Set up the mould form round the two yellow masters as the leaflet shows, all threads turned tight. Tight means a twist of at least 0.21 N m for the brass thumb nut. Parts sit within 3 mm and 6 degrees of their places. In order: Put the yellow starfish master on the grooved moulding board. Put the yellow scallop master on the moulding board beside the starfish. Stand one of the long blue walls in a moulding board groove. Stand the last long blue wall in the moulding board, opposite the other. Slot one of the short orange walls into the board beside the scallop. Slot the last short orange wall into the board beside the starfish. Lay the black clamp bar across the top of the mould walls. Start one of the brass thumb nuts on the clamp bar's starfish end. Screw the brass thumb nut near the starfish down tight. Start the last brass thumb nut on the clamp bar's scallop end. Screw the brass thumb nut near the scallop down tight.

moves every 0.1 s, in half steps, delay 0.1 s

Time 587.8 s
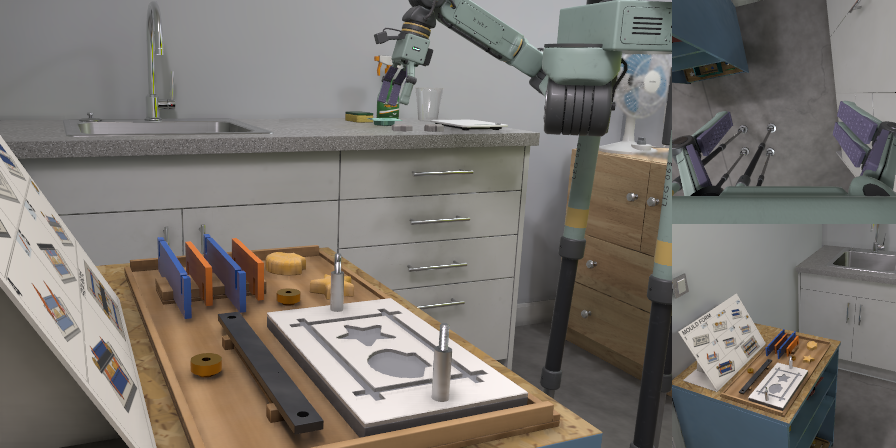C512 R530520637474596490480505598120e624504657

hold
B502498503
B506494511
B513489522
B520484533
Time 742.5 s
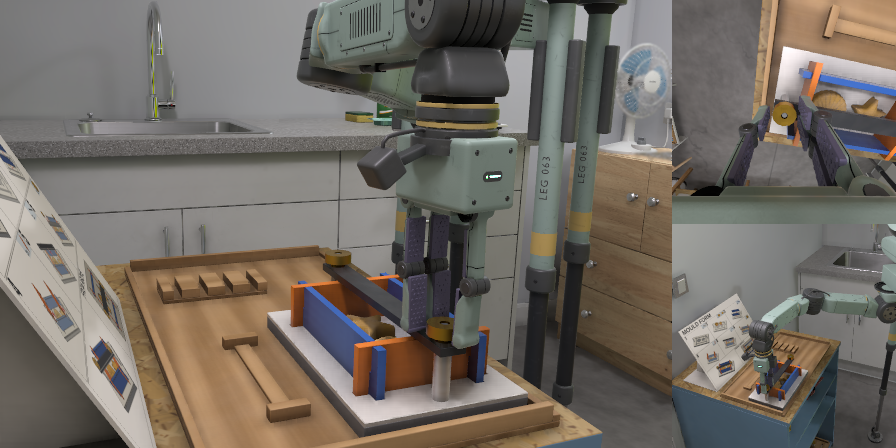C512 R522549384500600500438501579036e499496471

R500500500500400500500
R502500500500400500500
R500500500500400500500
R500500500500398500500
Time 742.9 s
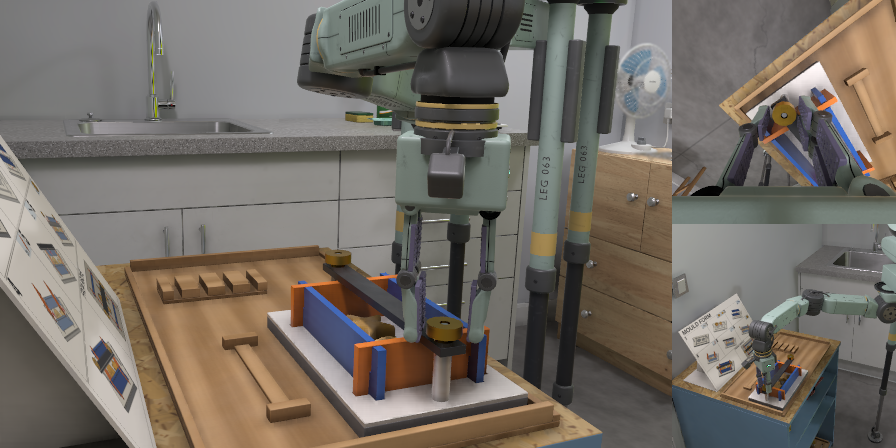C512 R522549384501600500401501514036e499497471

R500502500498398500500
R500502500498400500500
R498500502500400500500
R500498500500414500482
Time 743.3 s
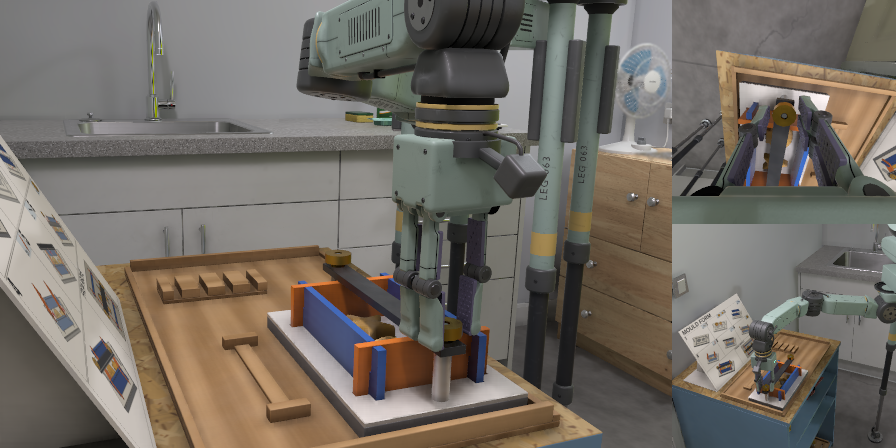C512 R522550384501600499419500441036e499499471

R500500500500484500500
R500500500500558500500
R500500500500592500500
R502500500500598500500
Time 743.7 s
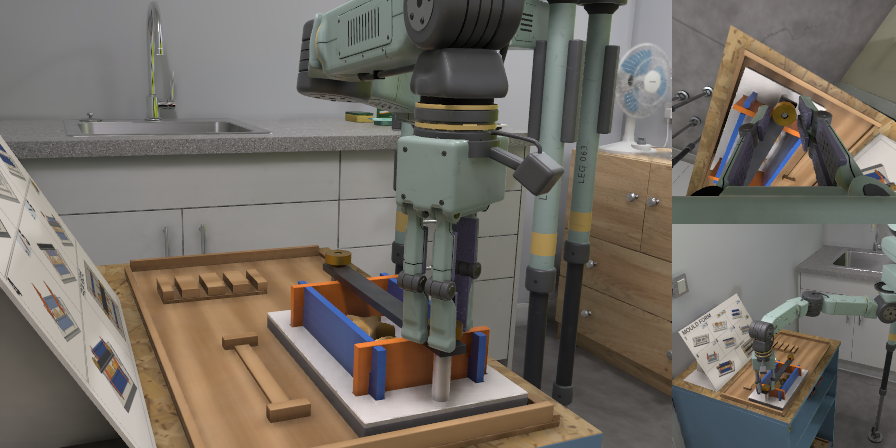C512 R522549384501600500429500430036e499499471

R502500500500596500500
R500500498500598500500
R500500498502596500500
R500500498500598500500e502502498
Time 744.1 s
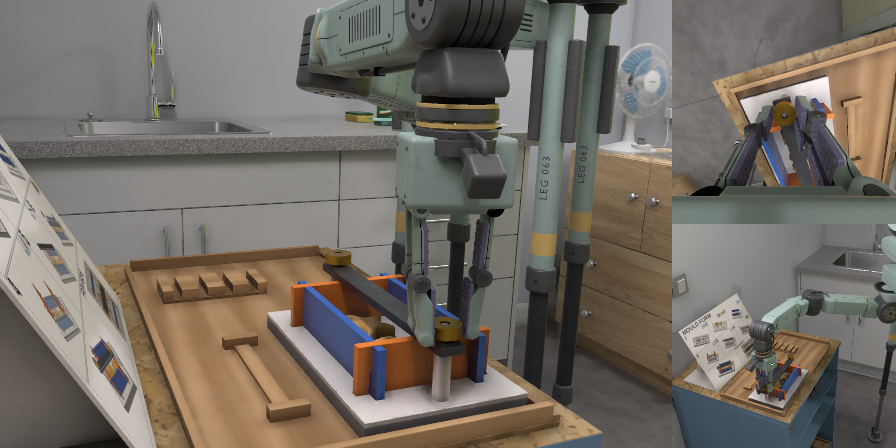C512 R522549384500600500400500498028e499497471

R500500498500598500500
R500500498500598500500
R500500500500598500500
R500500500500598500500
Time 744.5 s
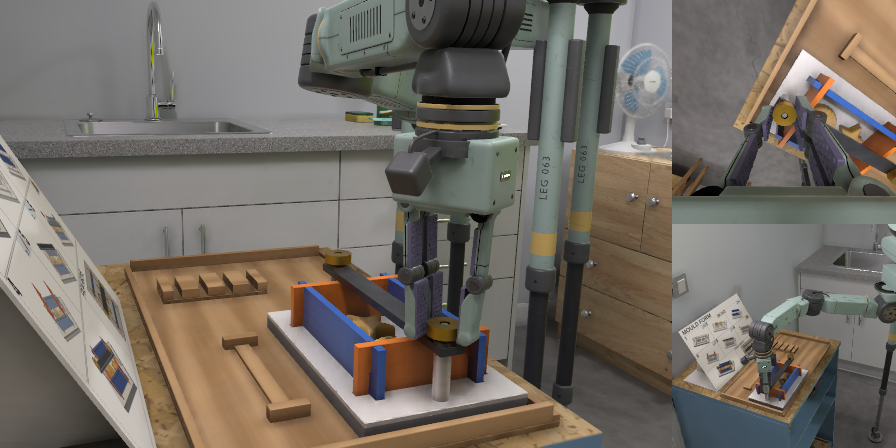C512 R522549384500600500425500566028e499497471

R500500500500600498500
R502500500500592498500
R502500500500556500500
R502500500500522500500
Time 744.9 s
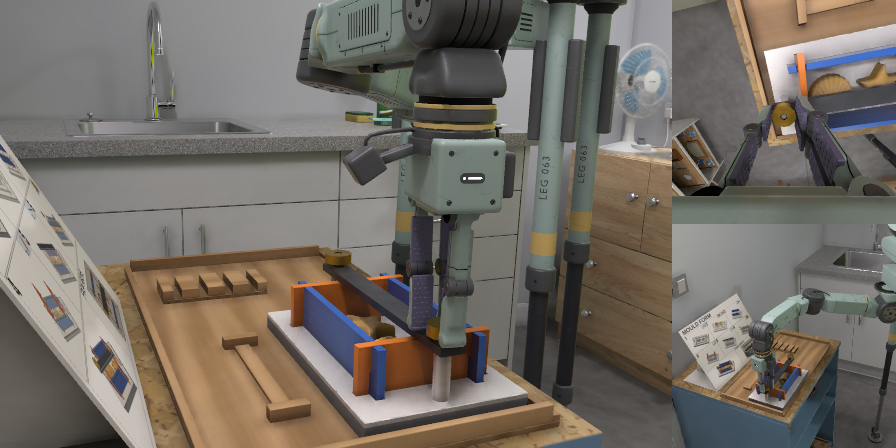C512 R522550384501600499487501599029e499496471

R500500500
hold
R500500500500502500500
R500500500500508500500
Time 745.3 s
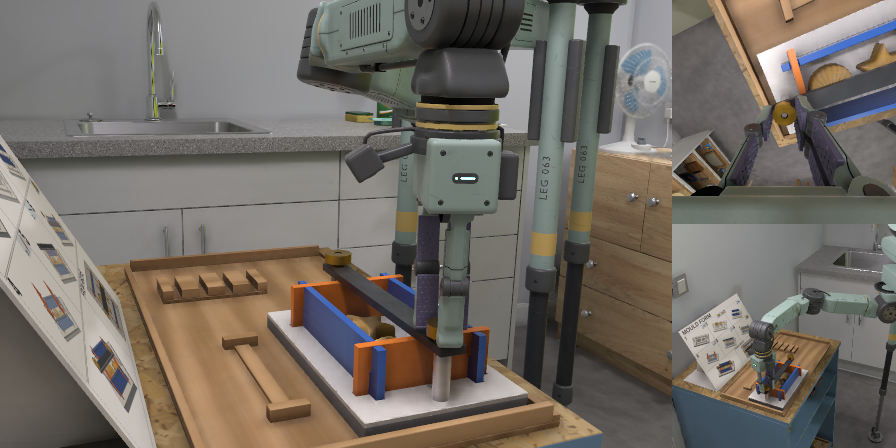C512 R522550384500600499497501600028e499496471

R500500500500516500500
R500500500500520500500
R500500500500518500500
R500500500500516500500
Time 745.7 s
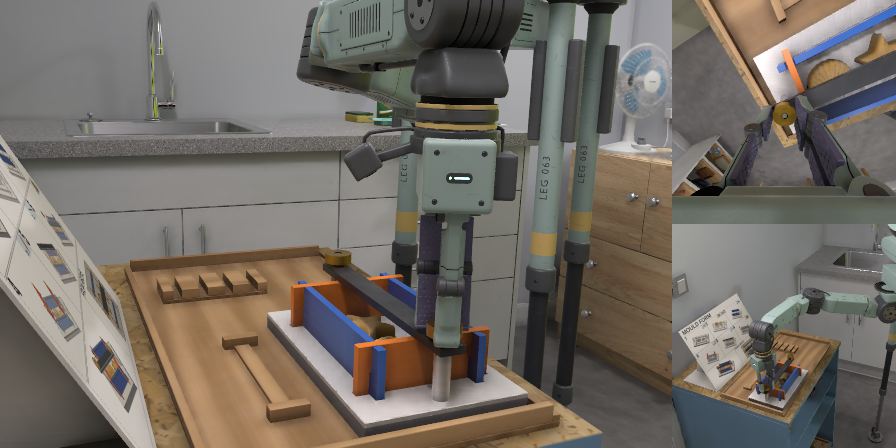C512 R522550384500600499507501600028e499496471

R500500500500514500500
R500500500500512500500
R502500500500510500500
R502500500500508500500
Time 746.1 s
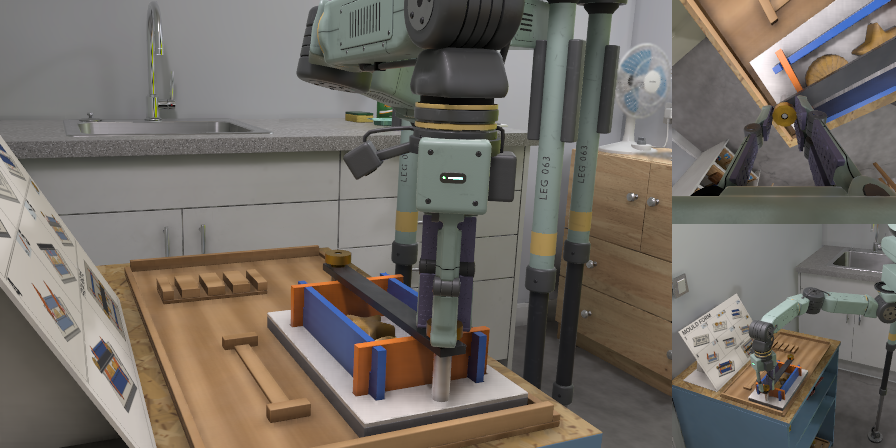C512 R522550384500600499517501599028e499495471

R502500500500508500500
R502500500500508498500
R502500500500506498500
R502500500500506500500
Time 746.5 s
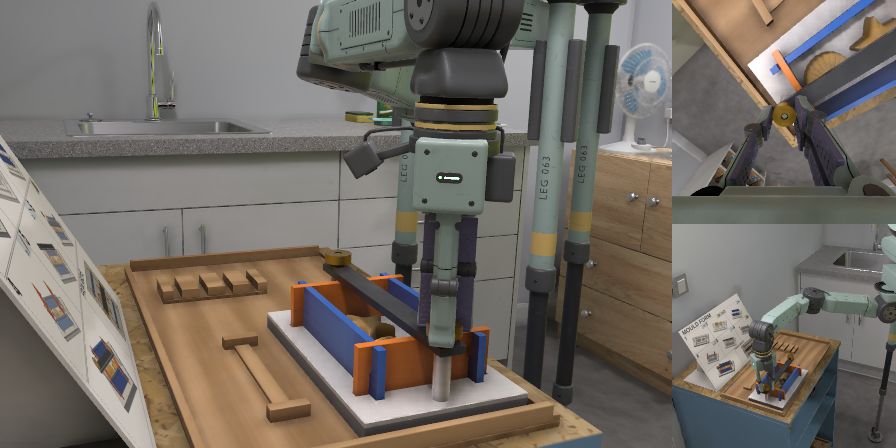C512 R522550384500600499522500598028e499495471

R502500500500506500500
R502500500500506500500
R502500500500506498500
hold
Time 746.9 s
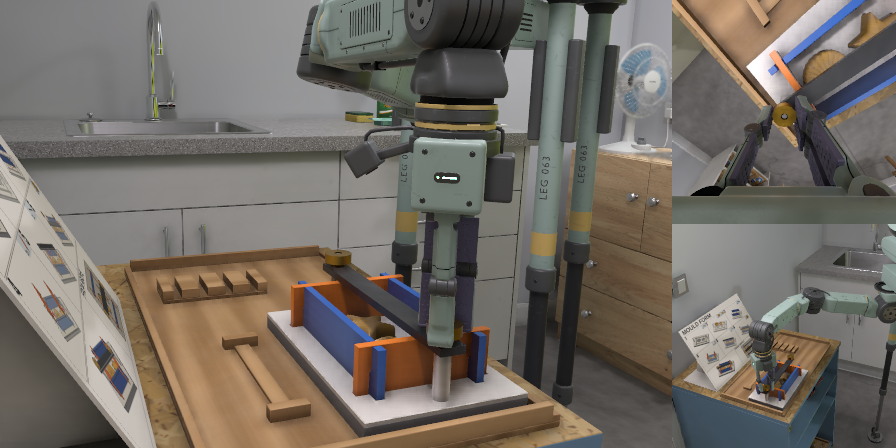C512 R522550384500600500526500597027e499495471

R502500500500504500500
hold
hold
R502500500500506498500
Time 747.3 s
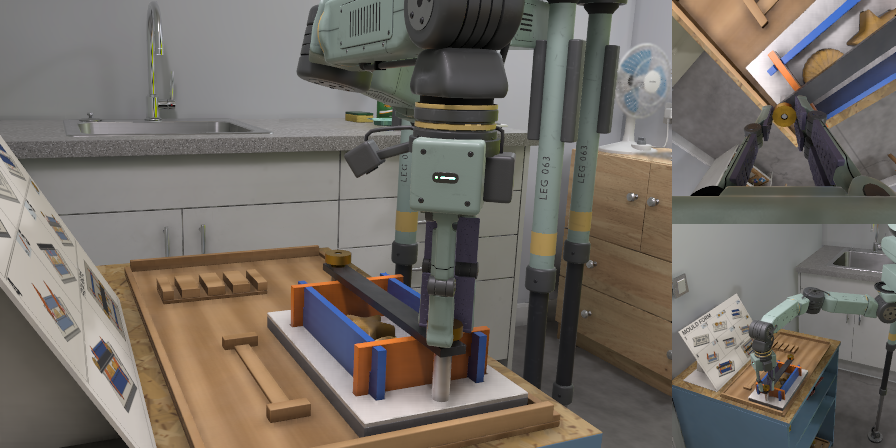C512 R522550384500600500528500596027e499495471

R502500500500514498500
R502500500500516500500
R504500499500514500500
R504500497500512500500
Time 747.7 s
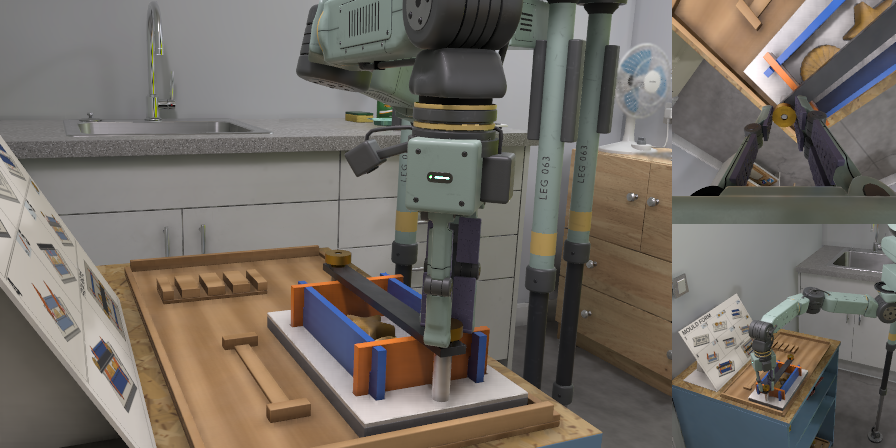C512 R522550384500600500536500593027e499495471

R504500497500512500500
R504500497500510498500
R504500497500508498500
R504500497498508498500
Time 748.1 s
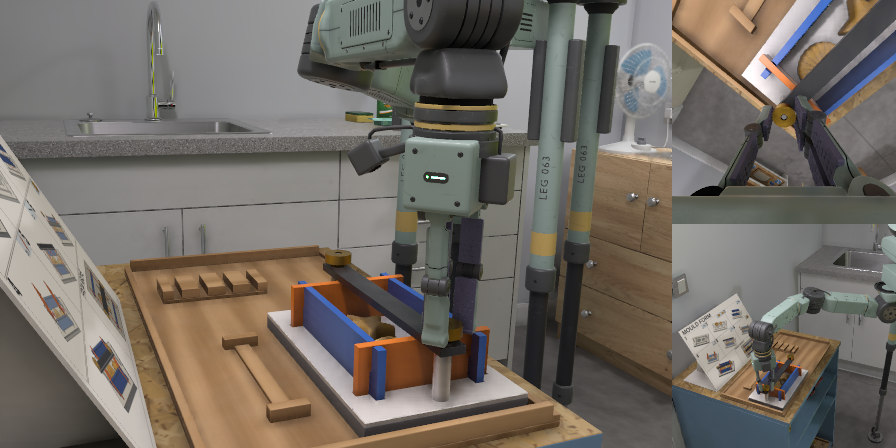C512 R522550384500600500542500591027e500495471

R504500497498508500500
R504500497500508500500
R504500497500508498500
R504500497498508498500
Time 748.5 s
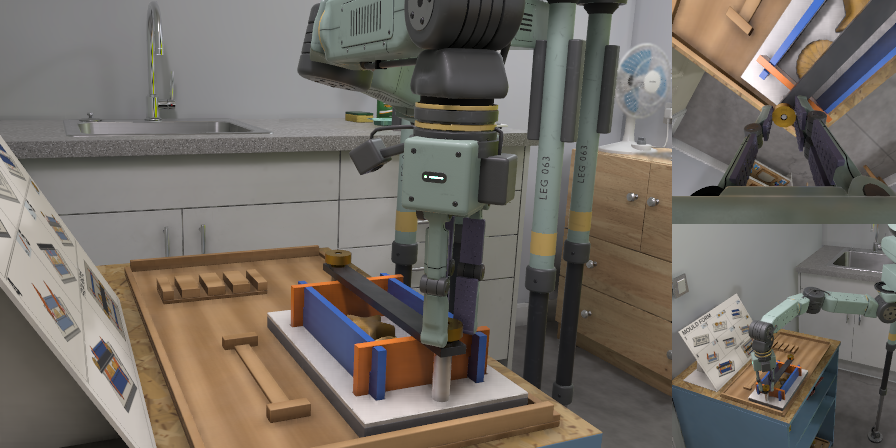C512 R522550384500600500546500589028e500495471

hold
hold
R502498498500504500500
R502498498500508500500
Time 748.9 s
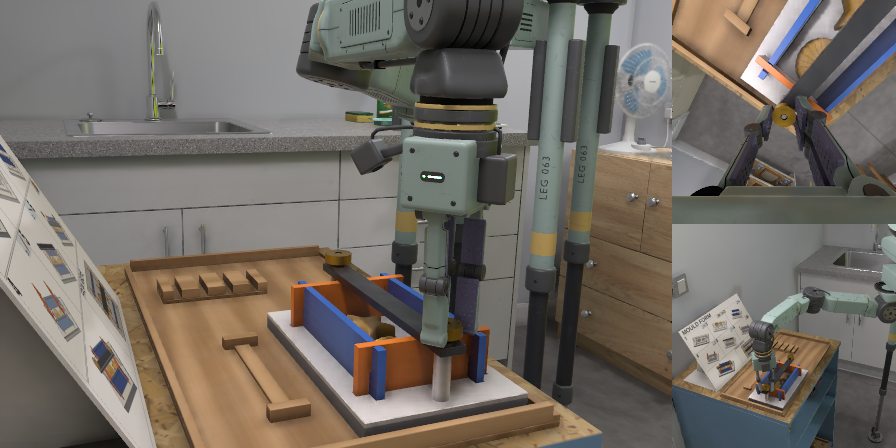C512 R522550384500600500548500587028e499495472

hold
R502500498500506498500
R502500498500508498500
hold
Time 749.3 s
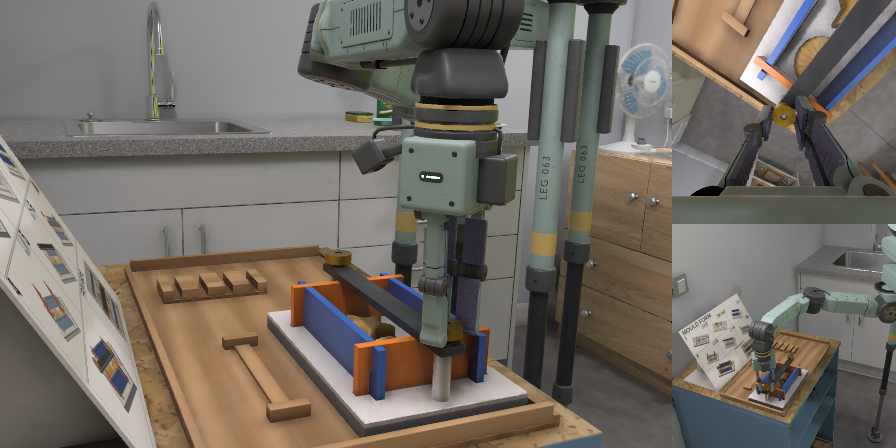C512 R522550384500600500552500586028e500495471

hold
R502500498498506500500
R502500498498508500500
R500500498500508500500
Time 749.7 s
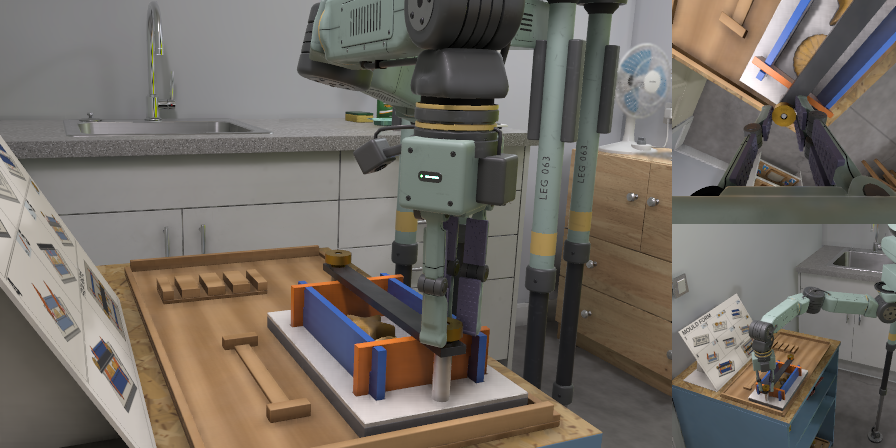C512 R522550384500600500554500584028e500495471

R500498498500506500500
R500500500500504500500
hold
hold
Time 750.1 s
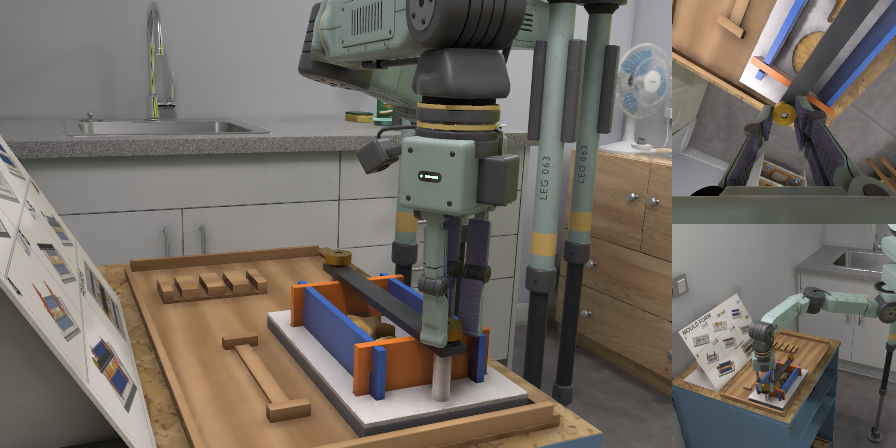C512 R522550384500600500557500582027e500494471

R500500500500500500510
R500500500500500500509
hold
hold
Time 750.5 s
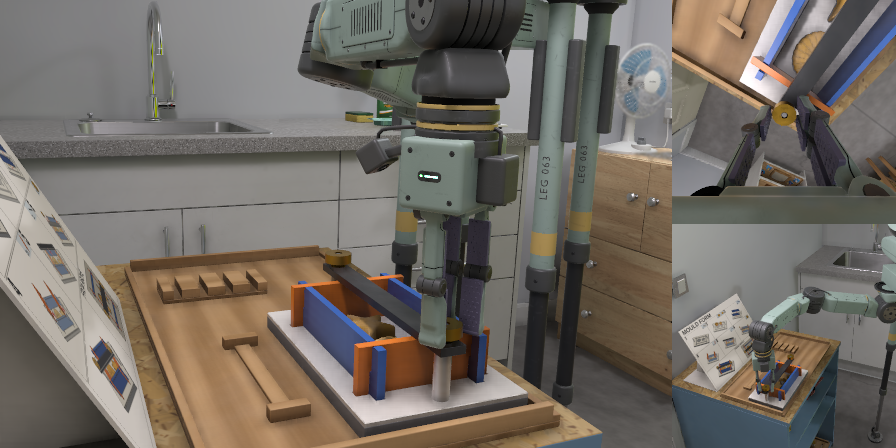C512 R522550384500600500557500582036e500494471

R498486500
R498462502
R502440512500500500524
R504428528
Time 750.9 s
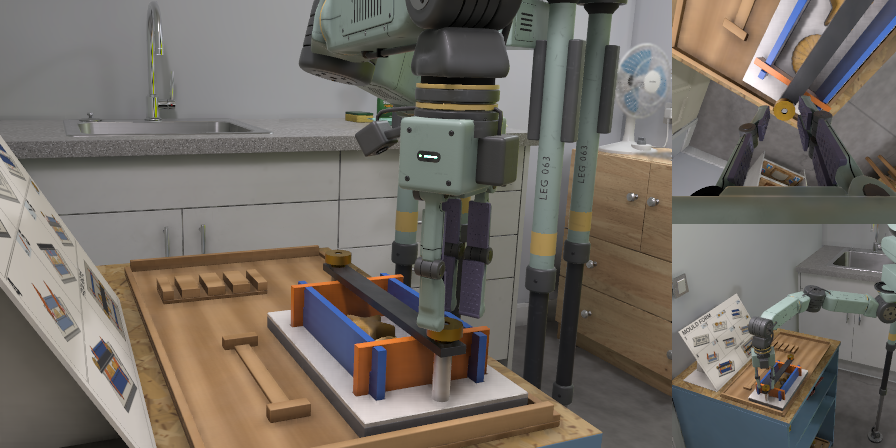C512 R522544384500600500557500582037e500493472

R506428544
R509436561
R509448563
R508460553
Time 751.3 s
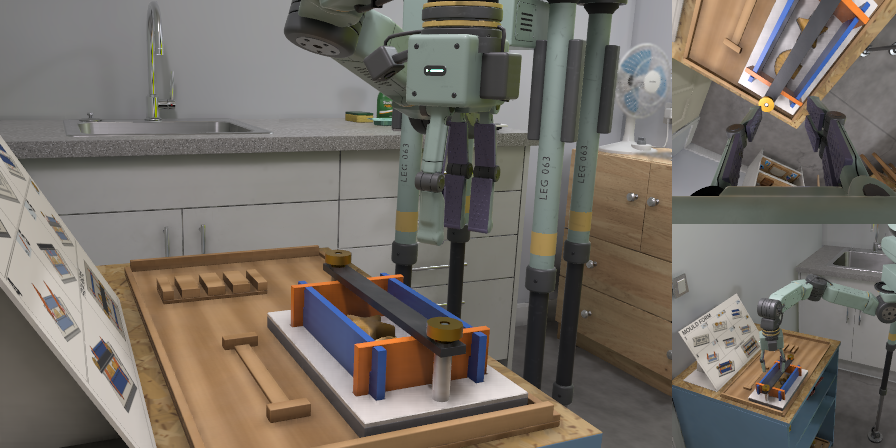C512 R524529395500600499557501582060e495484478

R506472538
R502488516
hold
hold
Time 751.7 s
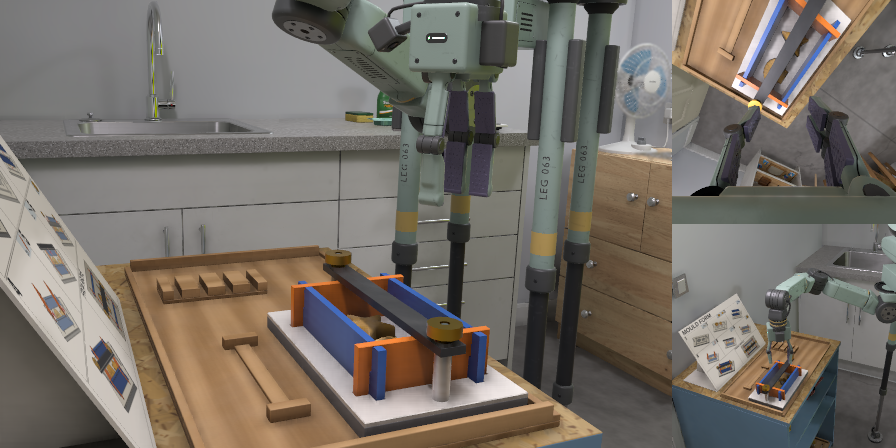C512 R524524401500600499557501582061e491479484

hold
hold
hold
hold
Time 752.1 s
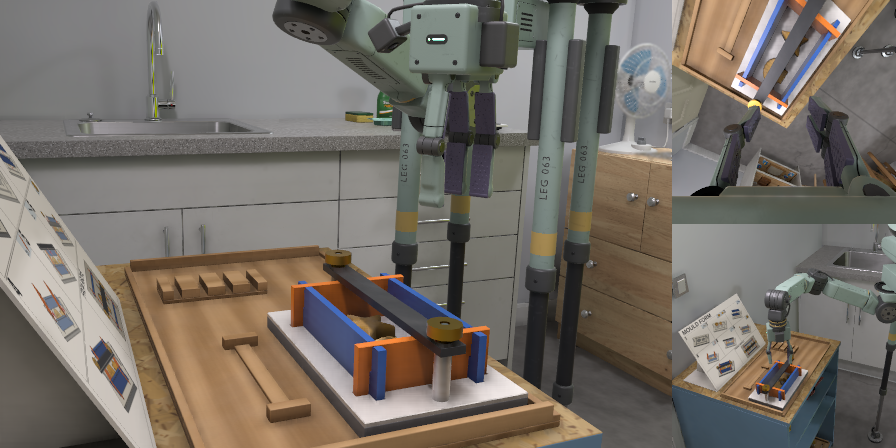C512 R525525401500600500557500582061e491479484

hold
hold
hold
hold
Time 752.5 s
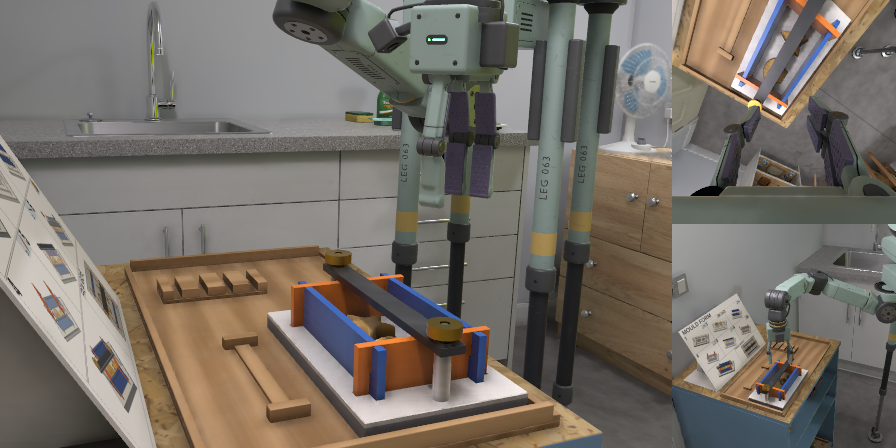C512 R525525401500600500557500582061e491479484

done
